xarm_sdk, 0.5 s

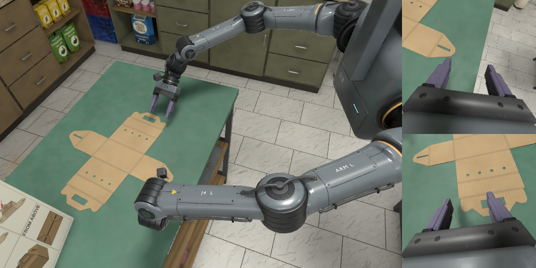R 701 -199 60, 35 66 -67, 89 -46 1, 70. L 605 174 92, -16 -73 -67, -98 21 0, 70. Base. Camera 504 636 919, 2 -64 -77, -100 -1 -2
right.set_servo_cartesian([701.0, -199.4, 60.0, 179.5, -48.0, 63.1])
right.set_gripper_position(633)
left.set_servo_cartesian([605.2, 174.2, 92.0, -179.9, -48.0, -102.2])
left.set_gripper_position(633)
base.move(0.0, 0.0, 0.0)

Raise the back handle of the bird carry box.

right.set_servo_cartesian([706.1, -188.1, 21.0, 180.5, -48.0, 62.3])
left.set_servo_cartesian([605.1, 174.4, 91.6, -179.9, -48.0, -102.2])
